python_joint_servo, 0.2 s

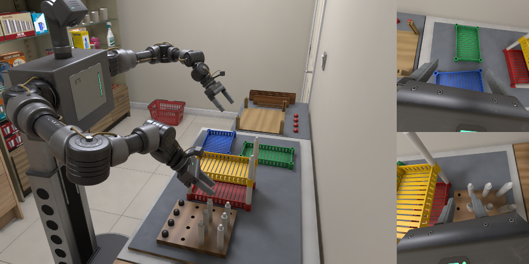R joints 84 35 -95 107 -56 -46 -40, 641 -177 164, 70 11 -70, 16 -99 0, 38. L joints 85 68 -84 110 -49 -19 -72, 613 399 237, 68 -18 -71, -26 -97 0, 110. Torso joints 804. Base. Camera 788 -986 781, -20 87 -45, 98 22 -1
right.servo_j([1.458, 0.603, -1.658, 1.869, -0.973, -0.807, -0.700])
right.gripper.move(0.038)
left.servo_j([1.479, 1.195, -1.471, 1.912, -0.859, -0.337, -1.256])
left.gripper.move(0.110)
torso.move(0.804)
base.move(0.000, 0.000, 0.000)

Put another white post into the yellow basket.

right.servo_j([1.429, 0.620, -1.669, 1.882, -0.961, -0.849, -0.685])
left.servo_j([1.478, 1.195, -1.472, 1.909, -0.857, -0.336, -1.258])
